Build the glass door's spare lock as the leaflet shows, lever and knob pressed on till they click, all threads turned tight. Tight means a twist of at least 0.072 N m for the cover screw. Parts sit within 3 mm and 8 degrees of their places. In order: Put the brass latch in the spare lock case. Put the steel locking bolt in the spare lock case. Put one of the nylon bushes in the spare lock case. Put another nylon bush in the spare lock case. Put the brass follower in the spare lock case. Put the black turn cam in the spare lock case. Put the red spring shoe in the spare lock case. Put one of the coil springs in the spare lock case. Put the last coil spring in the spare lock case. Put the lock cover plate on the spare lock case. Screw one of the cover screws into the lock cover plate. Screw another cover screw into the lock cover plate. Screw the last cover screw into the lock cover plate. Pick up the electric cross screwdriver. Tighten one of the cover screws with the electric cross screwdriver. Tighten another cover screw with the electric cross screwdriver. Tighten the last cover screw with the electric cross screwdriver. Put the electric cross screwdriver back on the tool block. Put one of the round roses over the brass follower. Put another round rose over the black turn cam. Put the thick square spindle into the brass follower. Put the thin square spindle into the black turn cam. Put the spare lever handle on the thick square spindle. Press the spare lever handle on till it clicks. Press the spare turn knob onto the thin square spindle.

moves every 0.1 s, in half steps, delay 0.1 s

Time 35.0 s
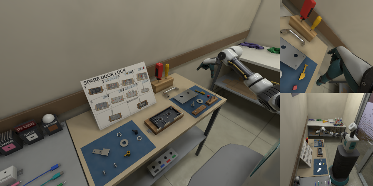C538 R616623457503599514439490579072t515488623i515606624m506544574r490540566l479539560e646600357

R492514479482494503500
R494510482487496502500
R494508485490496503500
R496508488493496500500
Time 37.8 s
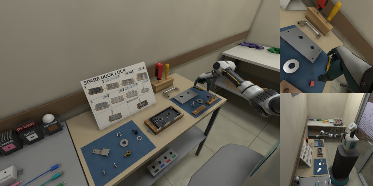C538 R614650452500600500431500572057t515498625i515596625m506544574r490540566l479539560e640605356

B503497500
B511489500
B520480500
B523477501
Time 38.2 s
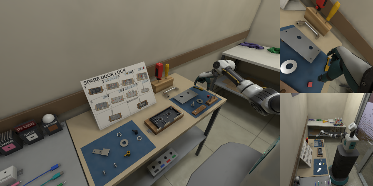C538 R615649455500600501431500572057t515498625i515596625m506544574r490540566l479539560e640605359

B517482501
hold
hold
hold
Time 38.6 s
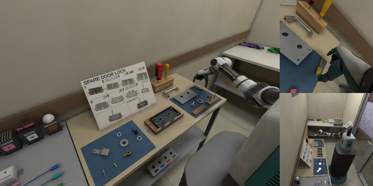C538 R616650465500600500431500572057t515498625i515596625m506544574r490540566l479539560e642605369

hold
hold
hold
hold
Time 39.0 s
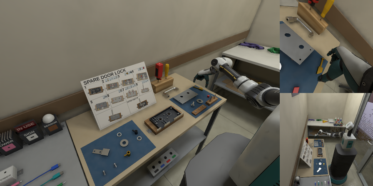C538 R616650464500600500431500572057t515498625i515596625m506544574r490540566l479539560e642605368

hold
hold
R494500475
R489500454500502500500
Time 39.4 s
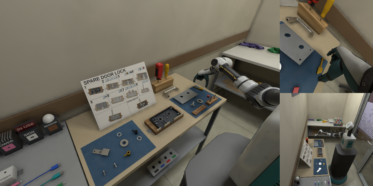C538 R616650464500600500431500572057t515498625i515596625m506544574r490540566l479539560e642605369

R492500459
hold
hold
R497502500
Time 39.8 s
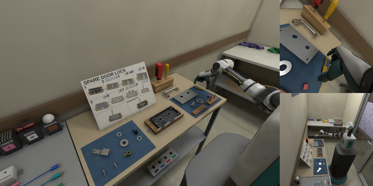C538 R615649457500600500431500573057t515498625i515596625m506544574r490540566l479539560e649607363

hold
hold
hold
R503500528500498500500
R506500552500496500500
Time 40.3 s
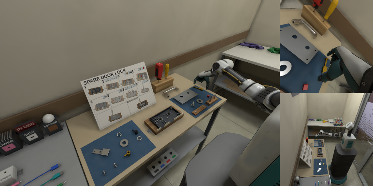C538 R615650459500600500431500572057t515498625i515596625m506544574r490540566l479539560e647607365

R499500543500496500500
hold
hold
hold
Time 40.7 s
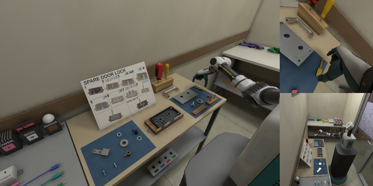C538 R615650465500600500430500571057t515498625i515596625m506544574r490540566l479539560e640605370

R502500499500500500500
hold
hold
hold
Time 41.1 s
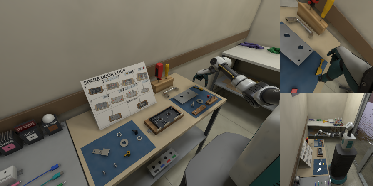C538 R615650465500600500430500571057t515498625i515596625m506544574r490540566l479539560e640605370

R499510498
R499522498
R499530498
R499528498
R499526498
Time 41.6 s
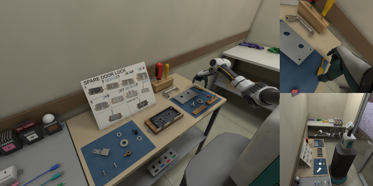C538 R616654465500600500430500571057t515498625i515596625m506544574r490540566l479539560e638606370

R499522498
R499518498
R499516498
R499514498
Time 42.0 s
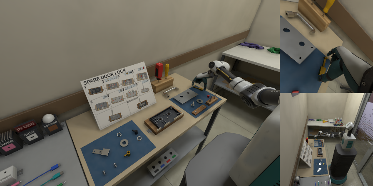C538 R616658465500600500430500571057t515498625i515596625m506544574r490540566l479539560e636606370

R499510498
hold
hold
hold
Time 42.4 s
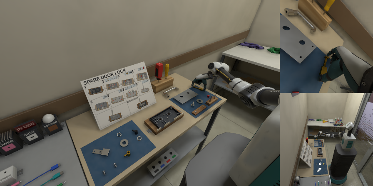C538 R615660465500600500430500571057t515498625i515596625m506544574r490540566l479539560e636606370

Rt500503500i500495500
hold
Rt500503500i500495500
Rt499503499i500495500
Ri500495500
Rt500499500i500499500
Rt501507501i501493501m500500499r500500499l500500499
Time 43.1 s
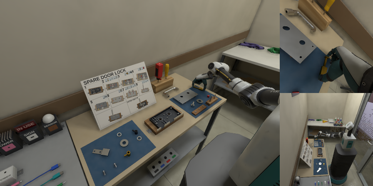C538 R615660465500600500430500571051t515501624i515589625m506544574r490540566l479539560e636606370

Rt501515501i501486500m500500497r500500497l501500497
Rt501521500i501481499
Rm500500497r500500497l501501497
Rt501521500i501481499m500500497r500500497l501500497
Rm500500497l500500498
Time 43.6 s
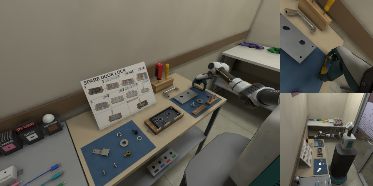C538 R615660465500600500430500571048t515502625i515587625m506544571r490540563l479539556e636606370

Rm500500497r500500497l500500498
Rm500500497l500500498
Rm500500497r500501497l500501498
hold
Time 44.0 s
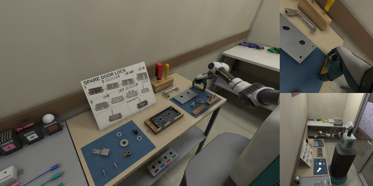C538 R616660465500600500430500571048t516503625i515587625m506544567r490540559l479540554e636606370

R500496497m501500497l500501499
R500488497m500501498r499501498l500501499
R500478497
R498466497
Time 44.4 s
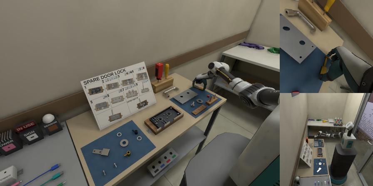C538 R616658465500600500430500571048t516503625i515587625m506544563r490541557l478541552e637606370

R499442498t500520499r500502499l500501499
R499422498
R500424497
R500438497
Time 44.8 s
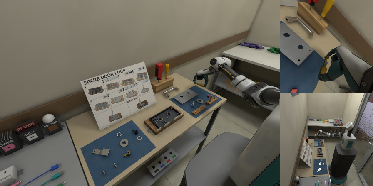C538 R615646465500600500430500571048t515503625i515587625m506545563r490543556l478542551e641603370

R499458498
R499470498
R499486498
R499494498
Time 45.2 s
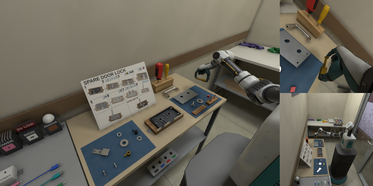C538 R616638465500600500430500571048t515503624i515587625m506545563r490543556l478542551e643602371

hold
hold
B499502501
B497508503
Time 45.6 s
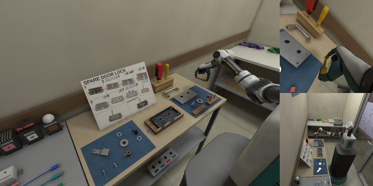C538 R615638465500600500430500571048t515503624i515587625m506545563r490543556l478542551e642601371

B494516507
B491525510
B488533513
B485540516
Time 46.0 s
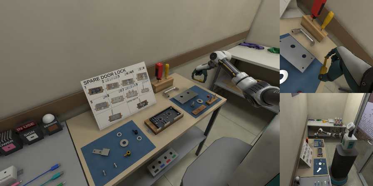C538 R604638457500600500428500569048t515503624i515587625m506545563r490543556l478542551e634602364

B483546519
B481551522
B479555523
B478558524
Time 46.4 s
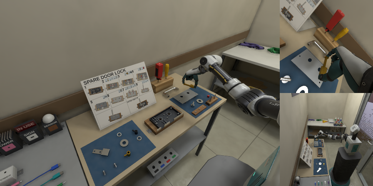C538 R583638442500600500424500565048t515503624i515587625m506545563r490543556l478542551e621602353

R499498496503500500500 B478559524
B477560525
R500500497 B478558524
B479556524
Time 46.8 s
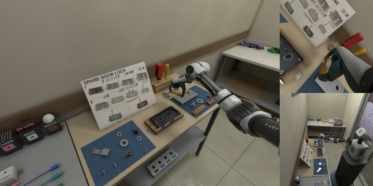C538 R556638419500600500419500559048t515503624i515587625m506545563r490543556l478542551e601602333

B480552522
B482548520
B484542517
B487536515
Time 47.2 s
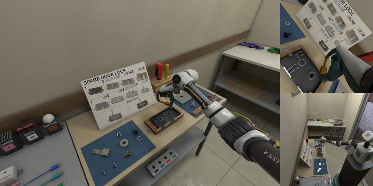C538 R534638398500600501416499554048t515503624i515587625m506545563r490543556l478542551e583602314

B490528512
B493520508
B496511504
hold
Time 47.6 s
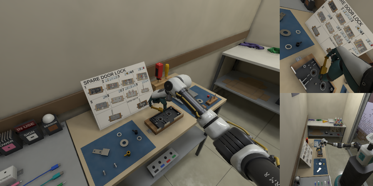C538 R524637387500600501414499551048t515503624i515587625m506545563r490543556l478542551e574602303

hold
hold
hold
hold
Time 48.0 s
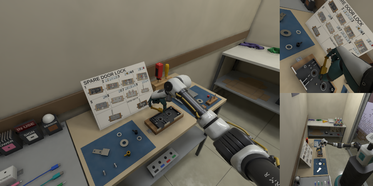C538 R524638387500600501414499551048t515503624i515587625m506545563r490543556l478542551e574602302

hold
hold
R499510486500516500500
R500520470502532499500
R502526459500540497500
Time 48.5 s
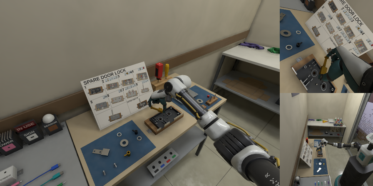C538 R524639385500600501418499557048t515503624i515587625m506545563r490543556l478542551e578605299

R500526460500540497500
R500526463502540499500
R501526464502540499500
R500522470500532500500
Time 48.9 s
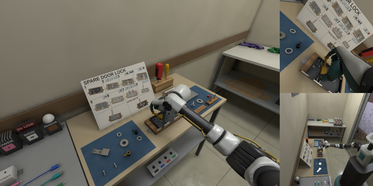C538 R524643378501600501435500576048t515503624i515587625m506545563r490543556l478542551e584610294

R498516477499524498500
R499510486499516498500t499520500m500500499
R497508490500510500500
R498504494500504500500
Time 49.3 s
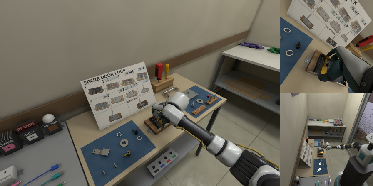C538 R525646373502600501450500586048t515503624i515587625m506545563r490543556l478542551e585614289

hold
hold
hold
Rt502521500
hold
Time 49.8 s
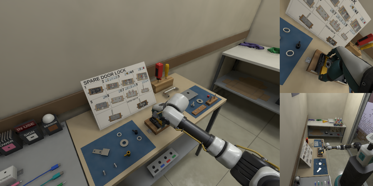C538 R525647373502600501451500587048t514503625i515587625m506545562r490543556l478542551e585614289

hold
hold
R497502500
R497504502
hold
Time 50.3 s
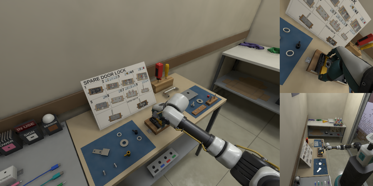C538 R525647373502600501451500587048t515503625i515587625m506545562r490543556l478542551e585614289

hold
hold
hold
R500504500497502500500
R504508502496502501500
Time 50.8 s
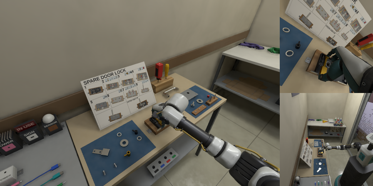C538 R525647373502600501451500587048t515503625i515587625m506545562r490543556l478542551e584614289

R504510502
R503510500
R499510498
R498510497
